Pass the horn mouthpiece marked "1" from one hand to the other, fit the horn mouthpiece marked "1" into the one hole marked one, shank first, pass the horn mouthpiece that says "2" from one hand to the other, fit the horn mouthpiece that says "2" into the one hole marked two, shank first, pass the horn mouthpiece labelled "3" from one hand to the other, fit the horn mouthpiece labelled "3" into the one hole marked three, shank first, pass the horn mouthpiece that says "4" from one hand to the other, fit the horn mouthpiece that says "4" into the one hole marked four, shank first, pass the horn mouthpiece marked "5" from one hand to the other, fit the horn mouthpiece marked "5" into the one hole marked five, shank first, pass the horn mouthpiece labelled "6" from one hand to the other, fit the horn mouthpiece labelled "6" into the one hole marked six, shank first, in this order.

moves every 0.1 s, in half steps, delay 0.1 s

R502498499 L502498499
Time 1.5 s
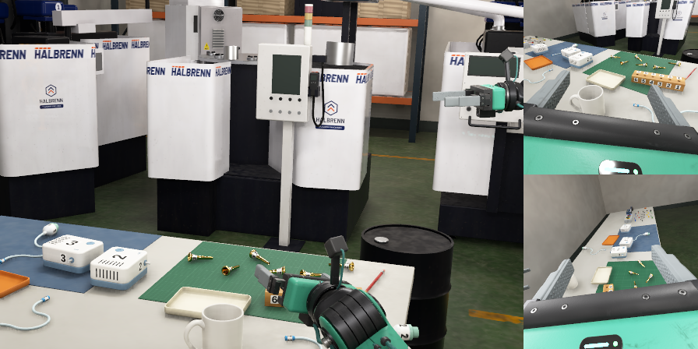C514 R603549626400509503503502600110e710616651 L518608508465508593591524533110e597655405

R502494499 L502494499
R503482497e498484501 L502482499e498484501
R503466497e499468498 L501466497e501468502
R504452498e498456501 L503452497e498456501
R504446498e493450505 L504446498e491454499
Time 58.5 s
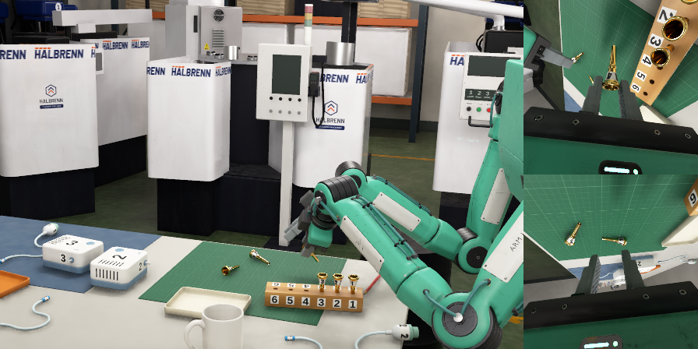C514 R521641647432573506491500400030e639646649 L530633607475577559488558420023e594628506

R474514535499540498500 L501498487481510532500
R476514534501540497500 L502500484479510531500
R477516534499540498500e463488501 L502500484476510530500
R479518533499540498500e463488510 L502500484472510527500
R482522534499538498500 L501502487469510524500
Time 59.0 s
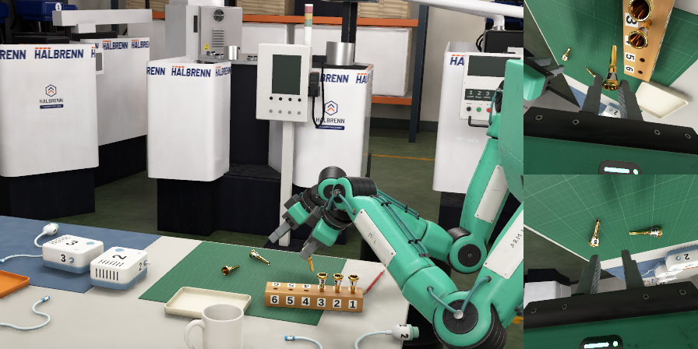C514 R514646657440574530455500410030e631643643 L530634603458577548466535413023e593626500

R486526528499536498500e467484490 L501504487468510522500
R491526519499534498500e471488508 L503508488471510519500
R497524512500528500500e475492513 L502510490476508515500
R499522509500518500500e485496506 L502514495482506510500
R498520505 L501514497
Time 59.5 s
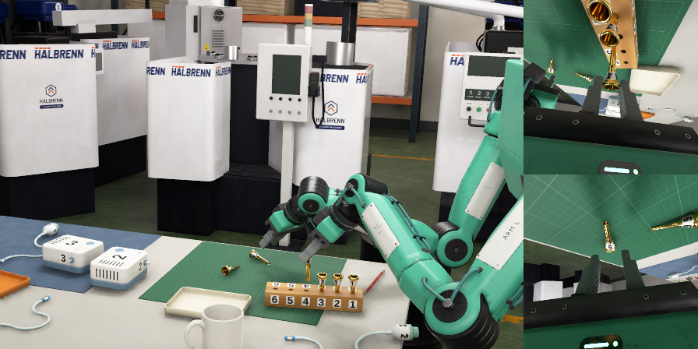C514 R510654663454575548428500430030e623640644 L529636599446578531453502412023e589622499

R499514503 L502510499
hold
L503500501501500502500
L503498501
hold
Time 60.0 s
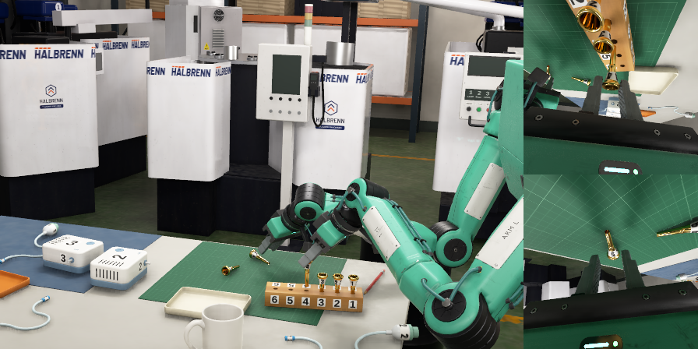C514 R510656664455575548427500431030e623640644 L529638599445578530453500412023e589622499

R501500502 L503500501498500501500
R499504503498500501500 L503504503496500502500
R498506505 L504506505495500504500
R498506505 L502506504
R499506503 L503508503499500503500
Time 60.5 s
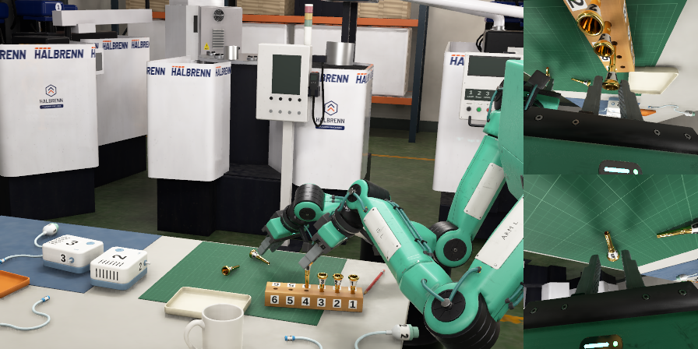C514 R509657664455575548427500431030e623640644 L529639599444578528453497412023e589623500

R499508503499500498500 L503510501
R499508503 L503510501
R497506503 L503510501
R499506503 L503510501
R499508503 L503508501
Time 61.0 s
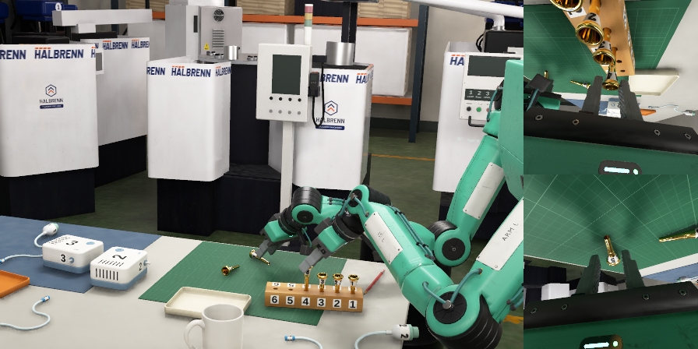C514 R508660665455576547427500431030e622640644 L529642600443577528453496412023e590624500

R499508503 L503508501
R500508504 L502508499
R500506504 L502508499
R499508503 L502508499
R499506503 L503510501
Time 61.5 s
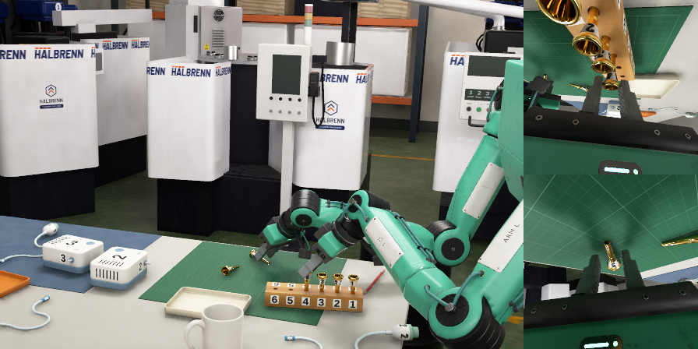C514 R507662666456576547427500431030e622640645 L529645599443577528453496412023e592625500

R499508503 L503510501
R499506503 L503506501
hold
hold
R503498501498500501470
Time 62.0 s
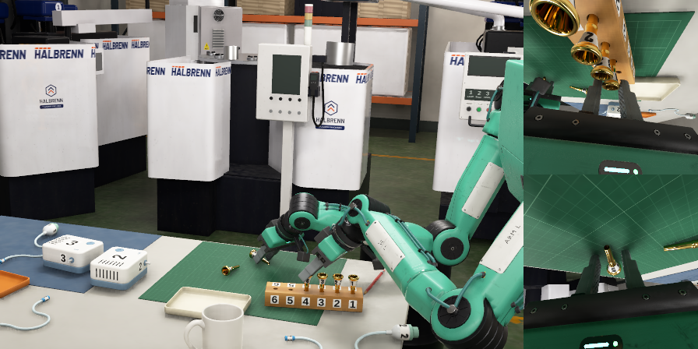C514 R507664666456576547427500431030e622640645 L530647600442577528453496412023e592625500

hold
hold
hold
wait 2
R502496499 L503502501500500500519
R502492499
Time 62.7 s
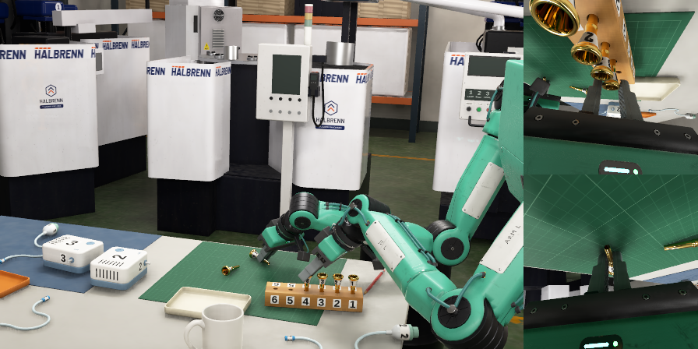C514 R507664667455576547427500431008e622640645 L530647600442577528453496412023e592625500

R500484500
R502478499
R505472496501494502500 L502496499
R506470493503490501500
R507470491503482501500 L502490499e491490499
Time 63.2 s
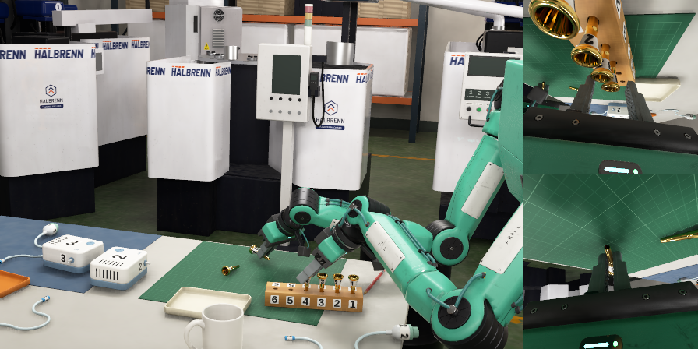C514 R507659666454576546429499429008e622640645 L530647599443577528453496412042e593625499

R507472486501474502500 L504482500
R508472483501468502500 L506470499505498496500
R511472480503466501500 L509462501512496493500
R511472476501466502500 L504458505521494489500
R511472476501466502500 L499464509528492484500
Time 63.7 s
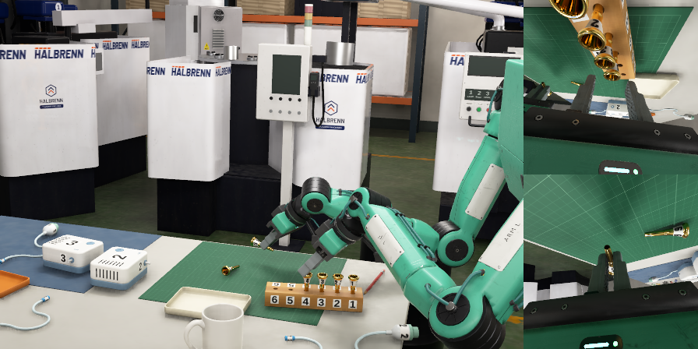C514 R509653662444575535447500415008e626642649 L530642600444577530454501411042e591624499

R511472476501464502500 L495468513531490480500
R511474476501464502500 L493472518532490478500
R513474475502464504500 L489474520528490475500
R513474475502464504500 L487474521528490473500
R513474475499464503500 L486474519526490474500
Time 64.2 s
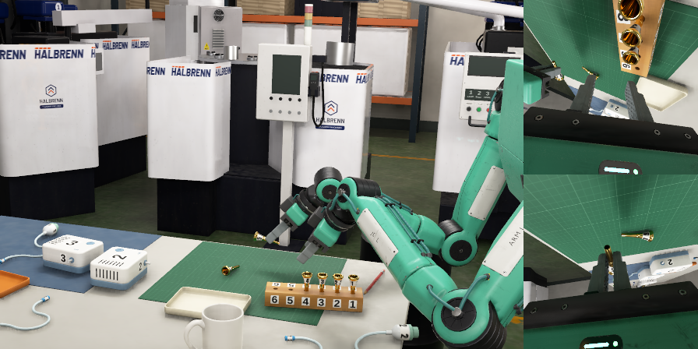C514 R511646655434574516477500403008e631644657 L529634603456577546465533412042e592625501

R515474474499466503500 L486476519525490472500
R517474473501466502500 L485478522521492469500
R517474473501464502500 L485480520521492467500
R515474474499464503500 L485480520518490466500
R515474474499464503500 L486480519515490465500
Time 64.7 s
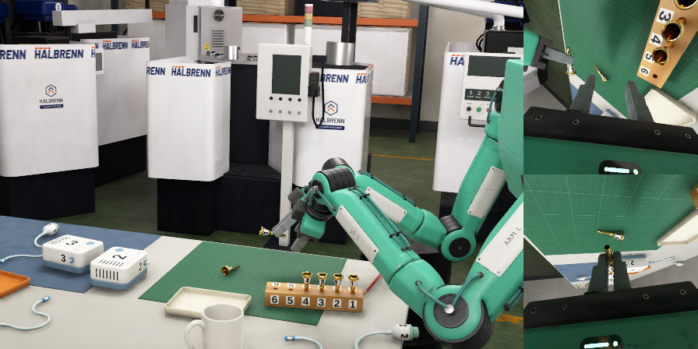C514 R515639648431572494510501400008e632644666 L524628609472575560485558420042e590626508

R517474473499464503500 L487480521513492464500
R517474473499464503500 L485480520510492463500
R517474473499466503500 L485482520508492462500
R517474473499466503500 L486480519506492463500
R518476475498466501500 L486482517504492463500
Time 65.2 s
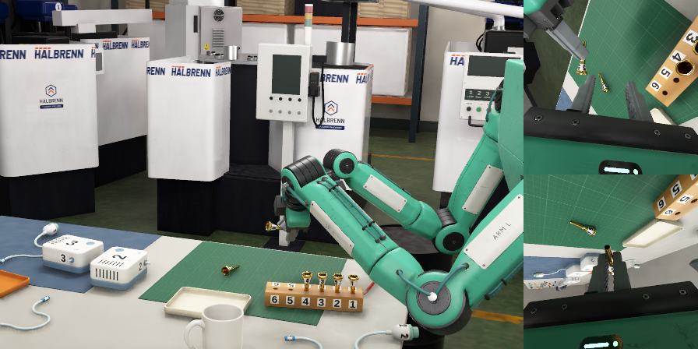C514 R519633640436571469544500410008e630641677 L520623614495574567517567428042e582622520

R518478477500470500500 L486482517501492462500
R515480480501474502500 L486482519497492462500
R512484482499478503500 L486484519495492463500
R510486487498482501500 L488486518494494466500
R509488490500486500500 L493490518496496471500
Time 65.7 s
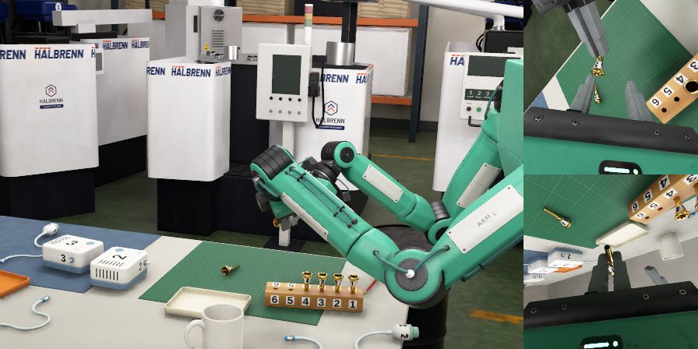C514 R522628635445570454565500424008e627639682 L515619620516573567544556429042e574614531

R508492492500490500500 L498498516497496482500
R506494493 L501506513499498492500
L503504507499500498500
hold
hold
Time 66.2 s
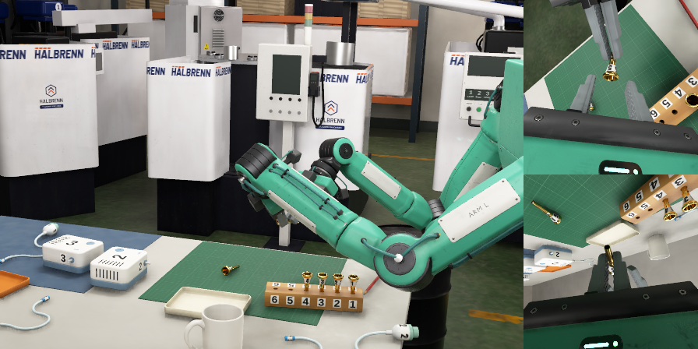C514 R523627633448570451569500428008e626638682 L514619623523572566551548429042e573612535

hold
hold
hold
L503498497
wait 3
L503504503
L507512510
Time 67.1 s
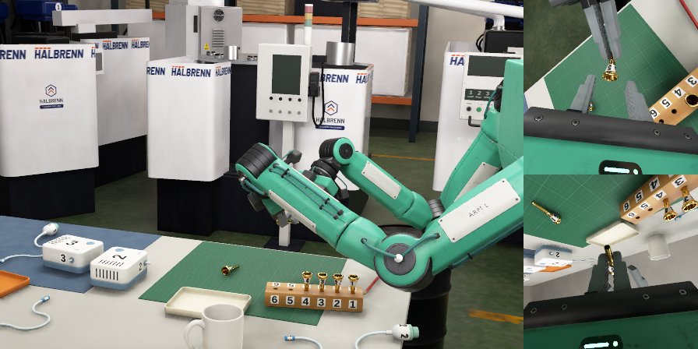C514 R523627633448570451569500428008e626638682 L514619623523572566551548429042e573612535

L511518515
L510518518
L508514514
L506508508
L503504503
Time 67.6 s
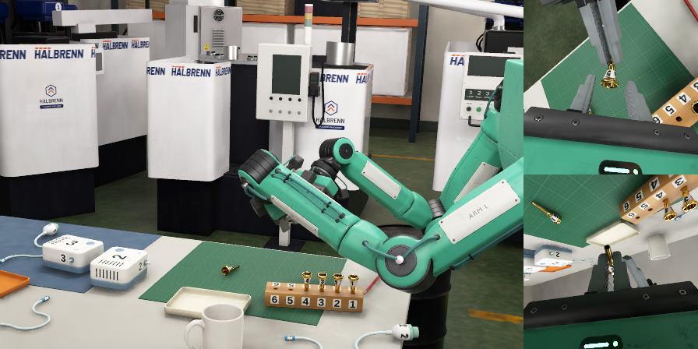C514 R523627633448570451569500428008e626638682 L516624627523572565551548429042e574614537

hold
hold
L504496498502500499460
L504496498502500499460
L502498499500500500460
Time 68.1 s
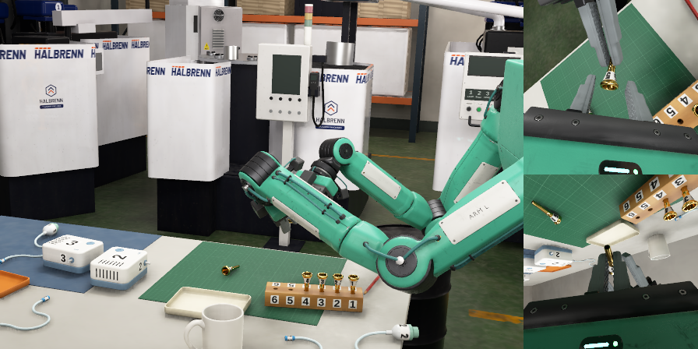C514 R523627633448570451569500428008e626638682 L516624627523571566551549429024e575614537

L502500499500500500476
hold
hold
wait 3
R502496499499500503522
hold
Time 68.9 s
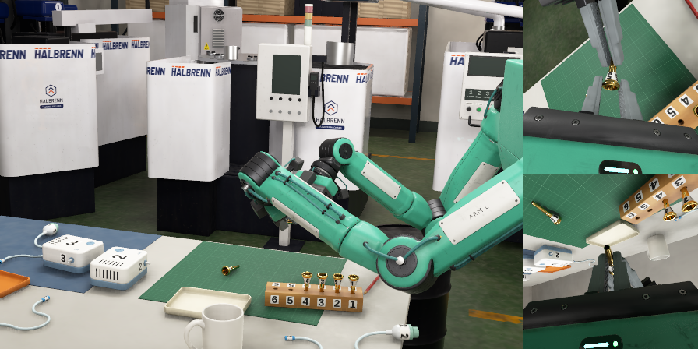C514 R523627633448570451569500428008e626638682 L516624627523571566551549429023e575614538

R502498499500500500500 L504498498
hold
R504498498
R506494499
R508490503 L503498497499500503500
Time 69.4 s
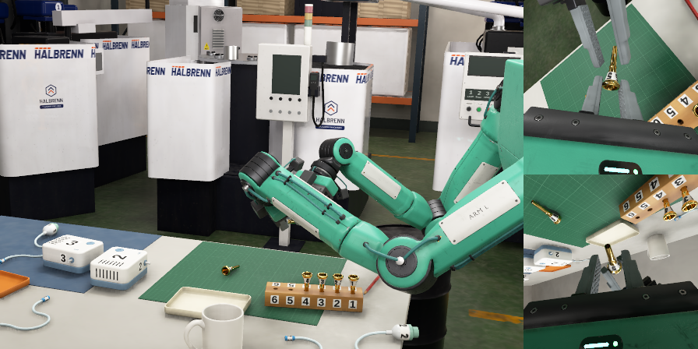C514 R523627633448570450569500428030e626638682 L516625627523571566551548429023e575614538

R510486509 L502498495501500508500
R503488516500498500500 L504500489503502516500
R489492520500496500500 L505502482505506526500
R475498524502494499500 L504504479505506533500
R465504524502494499500 L504506479505508537500
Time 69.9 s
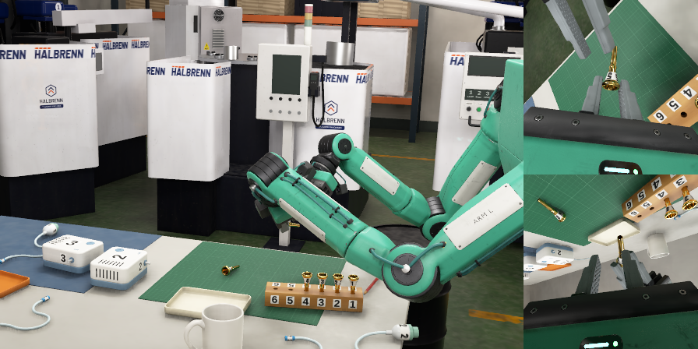C514 R523625637449570450571500429030e626637685 L517625625514573567542557429023e577617534

R460508524502492499500 L505506476503508538500e516518456
R458512525502492499500 L507504475501508539500
R456512525502492499500 L505502476497508538500
R456512523500492500500 L505506476495508539500
R458514523500492500500 L505506476492508538500
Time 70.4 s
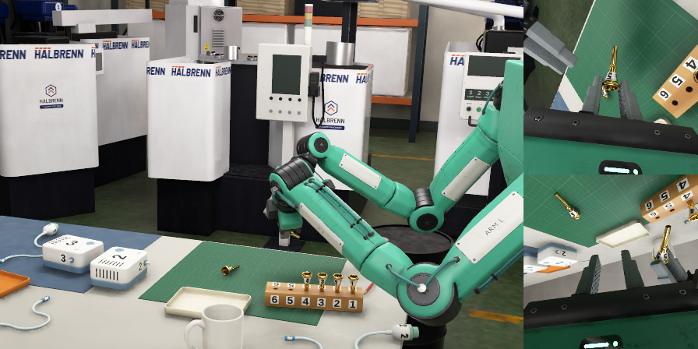C514 R511628644454571447576500435030e618632688 L517627619493574567514567427023e582622523

R457516521502492499500 L507506475492508536500
R457516521503492501500 L507504475487510536500
R459518520503492501500 L506506473485510535500
R460524519502492499500 L506506473484510533500
R461528517502492499500 L506506473482508534500
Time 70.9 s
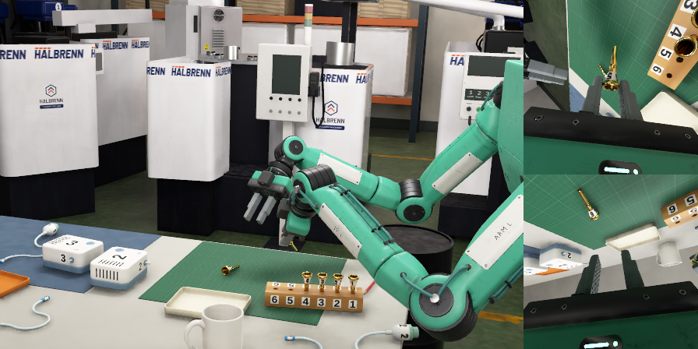C514 R499633650459572444581500441030e609626689 L518629612473576560486558420023e585624513

R466534512502492499500 L507506475479508533500
R473540509502492499500 L507506475477510532500
R481544506502492499500 L506508473475510528500
R487548501503492501500 L506508473474510526500
R494548496503494501500 L508510473472510525500
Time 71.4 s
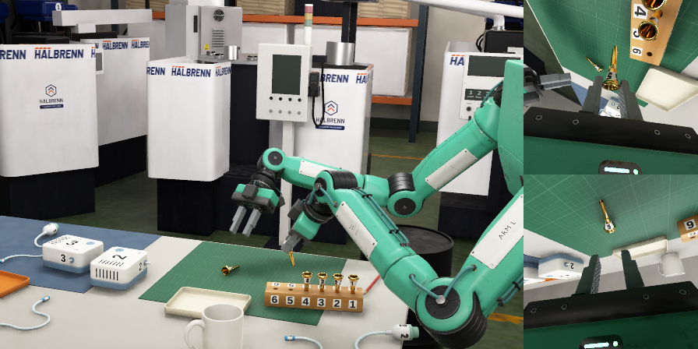C514 R491646653465573442586500448030e602621687 L519632605455577546463531412023e587622504

R499544494502494499500 L509510475469512524500
R500534496 L508514477469510520500
R501526497500498500500 L505516481472508516500
R502520499500498500500 L504518485479506511500
R502510499 L504518494
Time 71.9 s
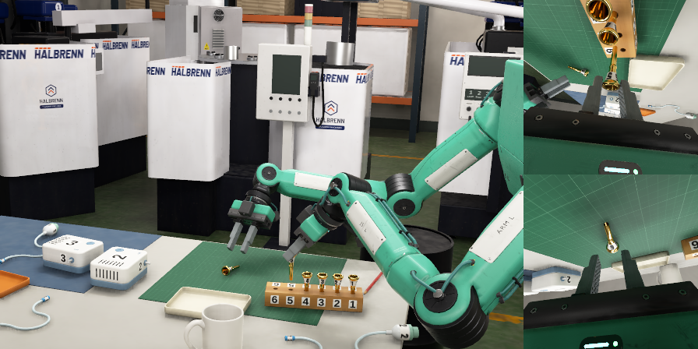C514 R490654652467573441587500451030e601621685 L520635600445578531453503412023e585619501

R502504499 L504514498
hold
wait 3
L502498499
R501502497 L503502501501502502500
R500506496 L503506503499502503500
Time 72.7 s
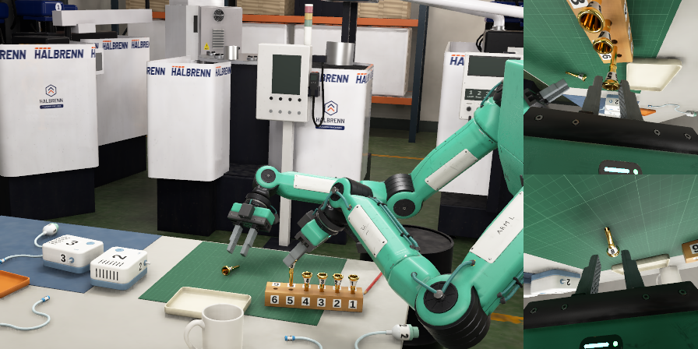C514 R490656652467574441588500452030e601621685 L521638599445578530453500412023e586620500

R500508496 L503508503
R500508496 L503508501
R501508497502500499500 L503508501
R501508497 L502508499
R500508496 L502508499
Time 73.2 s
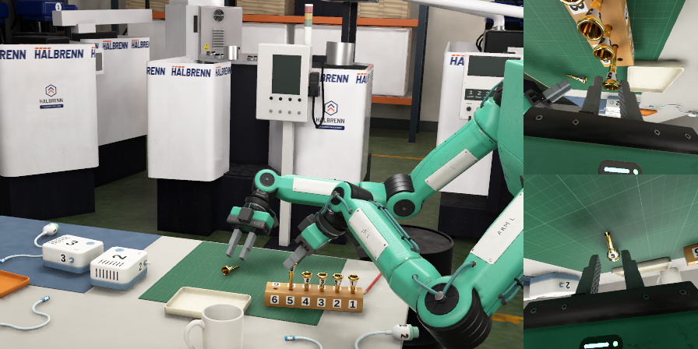C514 R490658651468574441588500452030e601621684 L521640600444577530452499412023e586621501

R500508496 L502508499
R500506496 L502508499
R498508496 L504508498
R500508496 L504510498
R500506496 L502510499
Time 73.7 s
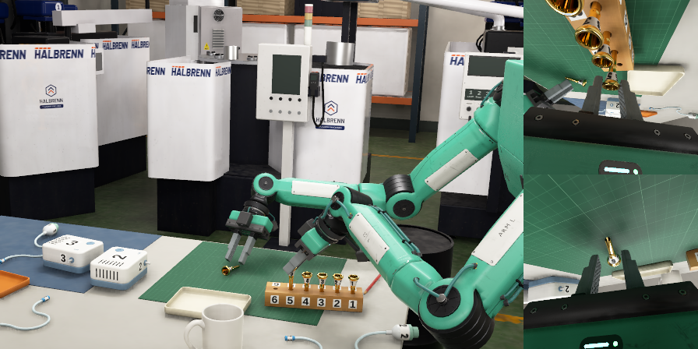C514 R489661650468574441588500452030e600621683 L521643600444577530452499412023e588621500

R500506496 L502508499e497496499
R500508496 L502508499
R500508496 L502508499
R500506496 L504508498
R500502496 L502504499
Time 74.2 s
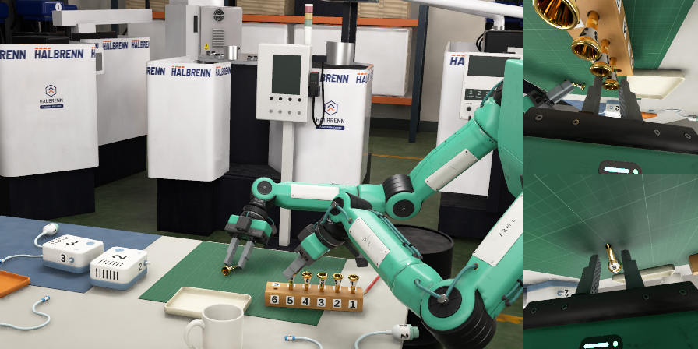C514 R489664649468574441588500452030e600621682 L521646600444577530452499412023e588622500

hold
R502498499
R502498499501500502470
hold
hold
